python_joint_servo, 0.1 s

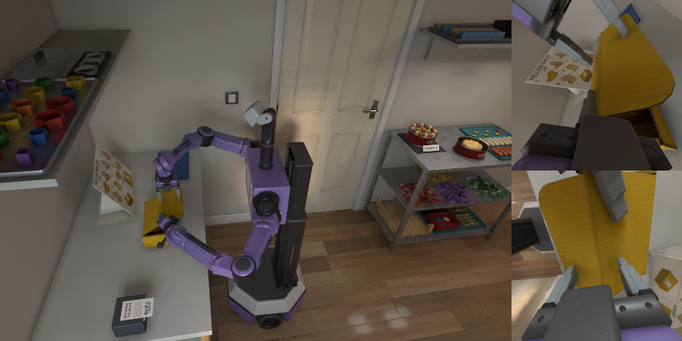R joints 110 8 84 71 -31 -116 4, 521 23 949, -1 -1 -100, 99 13 -1, 76. L joints 73 68 101 112 -39 -28 -107, 553 115 915, 43 -86 -29, -57 -1 -82, 12. Torso joints 611. Base. Camera 286 1229 2019, -12 -79 -60, -99 12 4
right.servo_j([1.923, 0.142, 1.472, 1.237, -0.546, -2.027, 0.069])
right.gripper.move(0.076)
left.servo_j([1.271, 1.183, 1.762, 1.958, -0.677, -0.484, -1.866])
left.gripper.move(0.012)
torso.move(0.611)
base.move(0.000, 0.000, 0.000)

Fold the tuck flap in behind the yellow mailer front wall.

right.servo_j([1.895, 0.172, 1.468, 1.308, -0.664, -1.937, 0.056])
right.gripper.move(0.073)
left.servo_j([1.253, 1.183, 1.780, 1.958, -0.645, -0.484, -1.888])
left.gripper.move(0.000)
